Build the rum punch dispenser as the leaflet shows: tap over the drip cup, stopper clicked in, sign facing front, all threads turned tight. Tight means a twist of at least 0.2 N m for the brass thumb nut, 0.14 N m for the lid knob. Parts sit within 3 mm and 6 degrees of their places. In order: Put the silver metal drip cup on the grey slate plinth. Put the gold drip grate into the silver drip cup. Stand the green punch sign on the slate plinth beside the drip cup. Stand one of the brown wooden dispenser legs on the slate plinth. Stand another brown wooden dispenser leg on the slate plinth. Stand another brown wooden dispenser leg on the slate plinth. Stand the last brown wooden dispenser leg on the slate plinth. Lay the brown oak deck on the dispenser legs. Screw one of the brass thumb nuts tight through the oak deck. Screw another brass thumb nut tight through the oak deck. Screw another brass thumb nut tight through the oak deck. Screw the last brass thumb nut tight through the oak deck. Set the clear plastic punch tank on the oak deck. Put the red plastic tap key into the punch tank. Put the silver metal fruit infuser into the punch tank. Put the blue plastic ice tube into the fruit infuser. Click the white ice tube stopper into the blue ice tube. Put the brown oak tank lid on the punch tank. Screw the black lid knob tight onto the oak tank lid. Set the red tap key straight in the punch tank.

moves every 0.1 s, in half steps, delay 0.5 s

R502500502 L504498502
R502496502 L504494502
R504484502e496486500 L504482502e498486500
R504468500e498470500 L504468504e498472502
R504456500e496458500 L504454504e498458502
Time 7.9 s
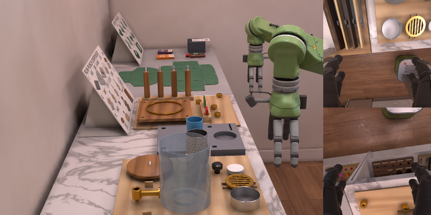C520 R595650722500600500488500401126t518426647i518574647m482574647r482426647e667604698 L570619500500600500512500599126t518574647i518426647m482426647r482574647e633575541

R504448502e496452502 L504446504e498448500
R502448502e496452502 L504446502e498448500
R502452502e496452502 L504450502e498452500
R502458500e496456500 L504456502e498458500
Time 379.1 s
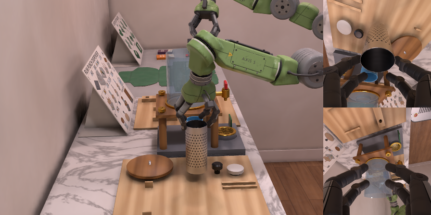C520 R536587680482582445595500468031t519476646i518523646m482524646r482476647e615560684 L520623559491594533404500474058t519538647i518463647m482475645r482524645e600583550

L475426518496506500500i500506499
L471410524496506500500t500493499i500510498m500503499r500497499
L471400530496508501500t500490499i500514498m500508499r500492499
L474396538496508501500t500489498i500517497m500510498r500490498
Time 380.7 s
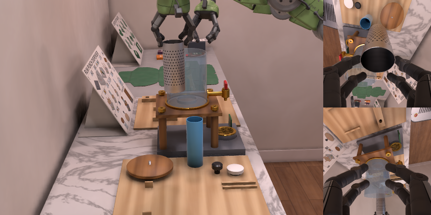C520 R536587680482582445595500468031t519476646i518523646m482524646r482476647e615560684 L506562587496595530401500487059t519538647i518463647m482470646r482529646e581526565

L534464590504496499500t500493500i500511499m500497501r500502501e498516546
L537484580504492499500t500495500i500509499m500495501r500505501e496540546
L532512563503486501500i500507499m500494501r500506501
L528526545501484502500t499496499i500506499m500495501r500505501
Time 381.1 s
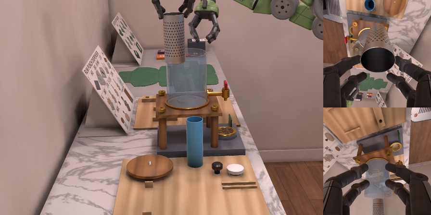C520 R536587680482582445595500468031t519476646i518523646m482524646r482476647e615560684 L508545605497594533401501488058t519538647i518464647m482475645r482524645e583512574

L521542522499486503500r500504500
L512554504499492503500i500505499m500497500r500503500
L507564495500496500500t500494500i500508499m500501500r500499500
L504568494t500491499i500513498m500506499r500494499
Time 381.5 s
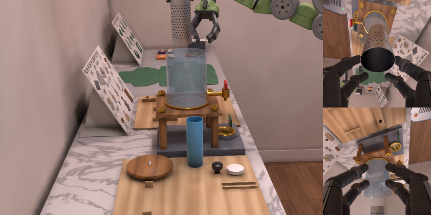C520 R536587681482582445595500468031t519476646i518523646m482524646r482476647e615560684 L514540624495594534401501483058t519538647i518463647m482474646r482525645e584517583

L502570495t500489498i500516497m500509498r500491498
L503568497t500491499i500515498m500506499r500494499
L504568499t500493499i500512498m500501500r500499500
L506568498t500495499i500510499m500496501r500504501
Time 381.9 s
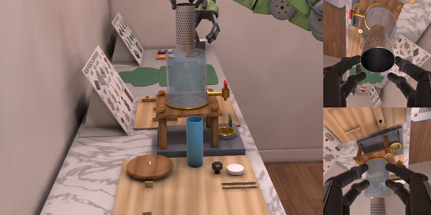C520 R536587681482582445595500469031t519476646i518523646m482524646r482476647e615560684 L517551629490594533403499474059t518538647i518463647m482469646r482530646e587531585

L505566496t500495499i500508499m500494501r500506501
L505566496t500496500i500507499m500494501r500506501
L503558497i500506500r500505501
L503546497m500497500
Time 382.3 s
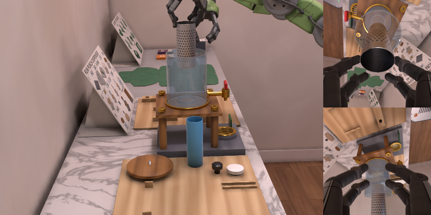C520 R536587680482582445595500468031t519476646i518523646m482524646r482476647e615560684 L517567629491594533404500474058t518537647i518463647m482477645r482523645e587545585

L503530497t500494499i500509499m500501500r500499500
L503518497t500493499i499511498m500503499r500496499
Lm500504499
Li499510498
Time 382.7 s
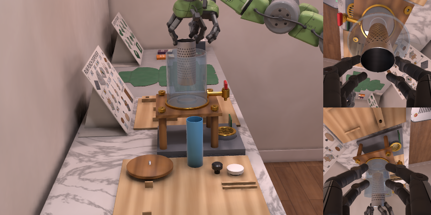C520 R536587680482582445595500468031t519476646i518523646m482524646r482476647e615560684 L517580629491594533403500474059t518538647i518463647m482471646r482528646e588557584

Lt500494499i499509498m500499500r500501500
Lt500495500i499507499m500497501r500503501
Lt500496499i499506499
Li499506499m500497500r500503500
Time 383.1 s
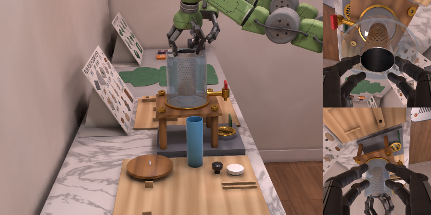C520 R536587680482582445595500468031t519476646i518523646m482524646r482476647e615560684 L517586629491594533403500474058t518538647i518463647m482472646r482527646e589560584

L505498496i499507499m500499500r500501500
Lt500494500i499509499m500502500r500498500
Lt500491499i499514498m500507499r500493499
Lt500489498i499516497m500509498r500491498
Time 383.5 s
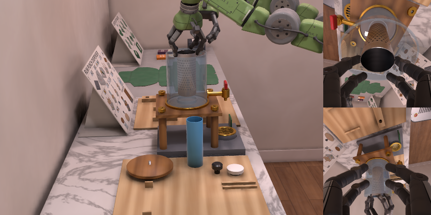C520 R536587680482582445595500468031t519476646i518523646m482524646r482476647e615560684 L517586629491594533403500474059t518538647i518463647m482471646r482528646e589560584

Lt501491499i499514498m500505499r500495499
Lt501493499i499511498m500499500r500501500
L503500497t500495499i499508499m500494501r500506501
L502506495t500496499i499507499m500493501r500507501
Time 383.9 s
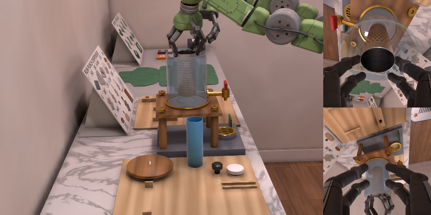C520 R536587680482582445595500468031t519476646i518523646m482524646r482476647e615560684 L517586628491594533403500474059t518538647i518463647m482471646r482529646e589560584

L502512495i499506499
L501516497t500496500i499505500m500496501r500504501
L503518497t500492500i499510499m500502500r500498500
L503518497t500489499i499515498m500508499r500492499
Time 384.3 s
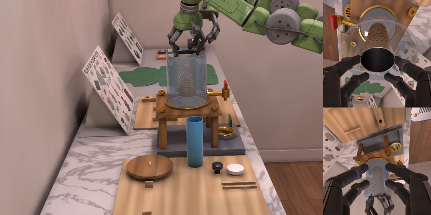C520 R536587680482582445595500468031t519476646i518523646m482524646r482476647e615560684 L517586628491594533403500474058t519538647i518463647m482475645r482525645e589560584

L503514497t500489498i499516497m500509498r500491498
L503510497t500492498i499514497m500504499r500496499
Lt500494499i499511498m500498500r500502500
Lt500495499i499509498m500495501r500505501
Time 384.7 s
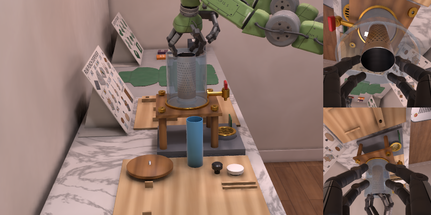C520 R536587680482582445595500468031t519476646i518523646m482524646r482476647e615560684 L516589628491594533403500474059t519538647i518463647m482470646r482530646e589563584

L504498499i499507499m500494501r500506501
Lt500496500i499506499m500495501r500505501
Li499505500m500496501r500504501
Lt500497500m500498501r500502501
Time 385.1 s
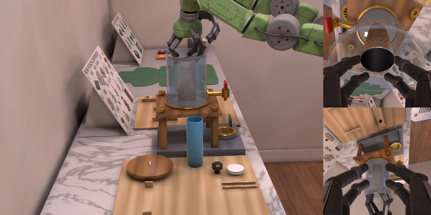C520 R536587680482582445595500468031t519476646i518523646m482524646r482476647e615560684 L516593628491594533403500474058t519538647i518464647m482477645r482522645e589565584

L505500496t500498500i500502500m500501500r500499500
Lt500501500i500500499
L503500497i500499500m500501499r500499499
Lt500502500i500498500m500499500r500501500
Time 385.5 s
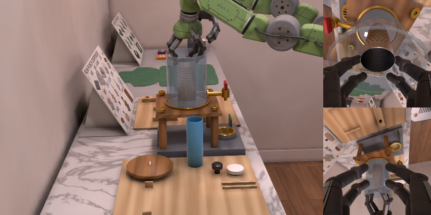C520 R536587680482582445595500468031t519476646i518523646m482524646r482476647e615560684 L516593628491594533403500474059t519538647i518463647m482470646r482529646e589565584

Lt500503500i500498500m500497500r500503500
Lt500505500i500495500m500493500r500507500
L504492499t500503500i500496500m500489501r500511501
L504480499t500500499i500498500r500510501
L503460497m500493501
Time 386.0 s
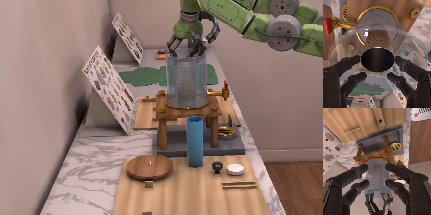C520 R536587680482582445595500468031t519476646i518523646m482524646r482476647e615560684 L516593628491594533403500474062t519540647i518461647m482471646r482529646e589565584

L505444496t500499500m500497500
L505434492500494500500r500502500
L504430483500488500500
L506438459503480501500
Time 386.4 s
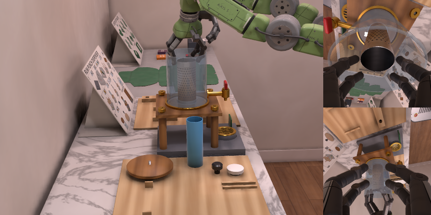C520 R536587680482582445595500468031t519476646i518523646m482524646r482476647e615560684 L516591628491594533403500474070t519543647i518458647m482461647r482538647e589564584

L507454433503474501500
L508480409502472499500
L509504394502472499500
L509534394500474500500
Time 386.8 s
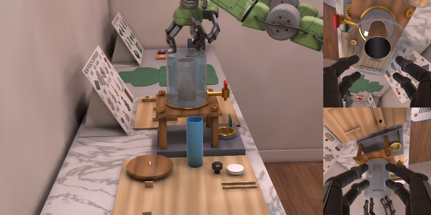C520 R536587681482582445595500468031t519476646i518523646m482524646r482476647e615560684 L516576626489594533405500468069t519542647i518458647m482459647r482541647e589555584

L506558404500476500500
L505580419500480500500
L506590431500482500500
L506594444500484500500
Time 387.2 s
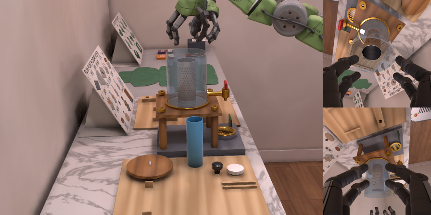C520 R536587681482582445595500469031t519476646i518523646m482524646r482476647e615560684 L517573610482593532413500451068t519542647i518458647m482458647r482542647e593555575

L506592453500486500500
L505586462500490500500
L503574469501492502500
L504560477501494502500
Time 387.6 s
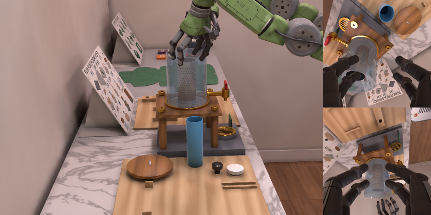C520 R536587680482582445595500468031t519476646i518523646m482524646r482476647e615560684 L518591590476593529423500437068t519542647i518458647m482458647r482542647e599570566

L504546483500494500500
L503530490
L502518493
L503508497
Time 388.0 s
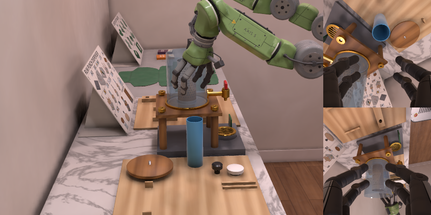C520 R536587680482582445595500468031t519476646i518523646m482524646r482476647e615560684 L518607583474593527427500431068t519542647i518458647m482458647r482542647e604583562

L504502499
hold
hold
hold
